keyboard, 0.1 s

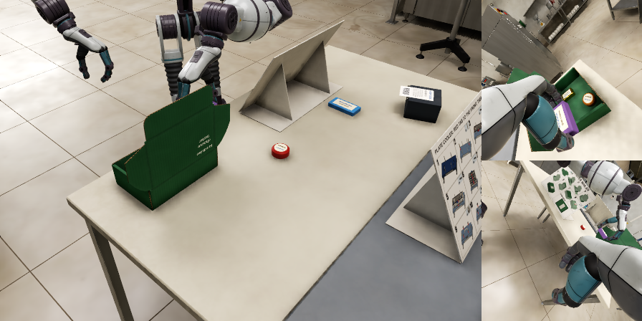R -523 685 1326, -5 98 -20, 98 1 -20, 52, tips 22 22 153, 30 94 154, 6 94 155. L -120 634 1032, 15 98 -14, 66 0 75, 74, tips 21 -8 153, 30 -103 154, 6 -103 154. Base. Camera 1618, 0 63 77, 100 0 0

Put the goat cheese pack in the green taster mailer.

L> a10 f12 s19 x15
